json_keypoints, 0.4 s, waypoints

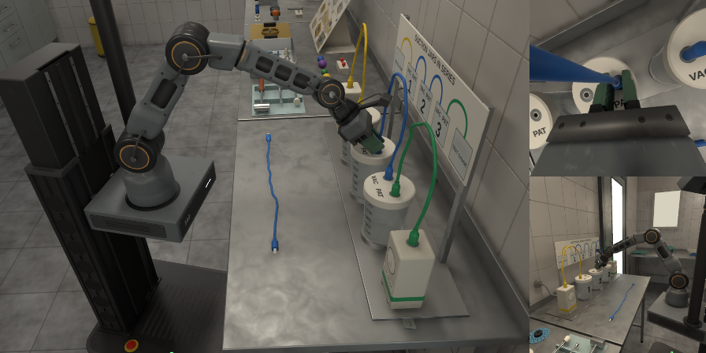R 670 103 192, 68 1 -73, 2 -100 0, 16. Base. Camera 642 -838 795, -22 76 -61, 97 24 -5
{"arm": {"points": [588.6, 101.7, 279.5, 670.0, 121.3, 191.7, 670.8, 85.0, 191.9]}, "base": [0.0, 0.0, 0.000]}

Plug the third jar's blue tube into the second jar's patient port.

{"arm": {"points": [588.6, 103.0, 283.6, 669.8, 128.3, 195.6, 670.7, 80.0, 195.8]}}
